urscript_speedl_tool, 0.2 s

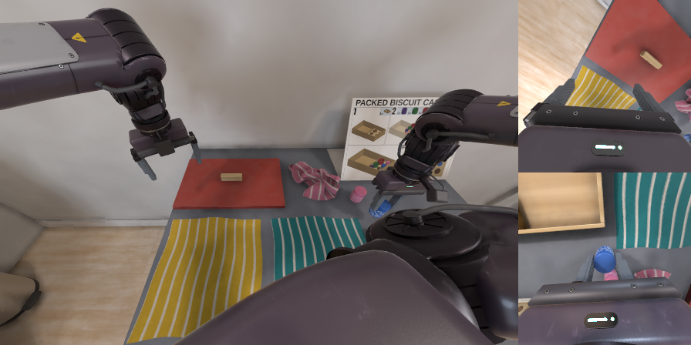R 361 441 264, 0 99 -10, -100 0 -2, 38. L -223 336 322, 0 100 0, 87 0 50, 110. Base. Head -30 48. Camera 534, 0 75 67, 100 0 0

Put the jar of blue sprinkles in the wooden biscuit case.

speedl(in_tool([0.037, -0.108, -0.157, 0.00, 0.00, 0.00]), a=5) # right
rq_move(174) # right
speedl(in_tool([0.000, -0.002, -0.001, 0.00, 0.00, 0.00]), a=5) # left
rq_move(0) # left
set_base([0.000, 0.000, 0.00])
set_head([0.00, 0.00])
